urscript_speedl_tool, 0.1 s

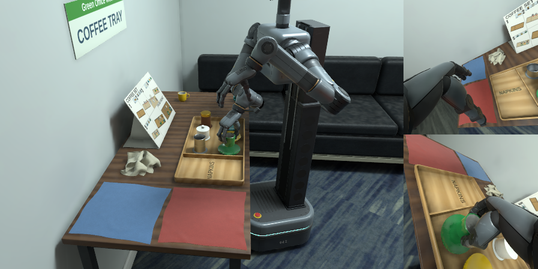R 119 790 1368, 0 100 0, -86 0 -51, 47, tips 17 14 123, 26 77 124, 6 78 125, -14 43 56. L 115 487 1134, 0 100 0, 98 0 20, 96, tips 17 13 122, 29 -106 123, 6 -107 125, -18 -107 121. Base. Camera 868, -1 49 87, 100 2 0

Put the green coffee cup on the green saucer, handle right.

speedl(in_tool([-0.001, -0.004, 0.026, 0.00, 0.00, 0.00]), a=5) # right
rq_move(168) # right
set_thumb([0.000, 0.000, 0.000]) # right
set_index([0.000, 0.000, 0.000]) # right
set_middle([0.000, 0.000, 0.000]) # right
set_ring([0.000, 0.000, 0.000]) # right
speedl(in_tool([0.000, 0.000, 0.000, 0.00, 0.00, 0.00]), a=5) # left
rq_move(0) # left
set_thumb([0.000, 0.000, 0.000]) # left
set_index([0.000, 0.000, 0.000]) # left
set_middle([0.000, 0.000, 0.000]) # left
set_ring([0.000, 0.000, 0.000]) # left
set_base([0.000, 0.000, 0.00])
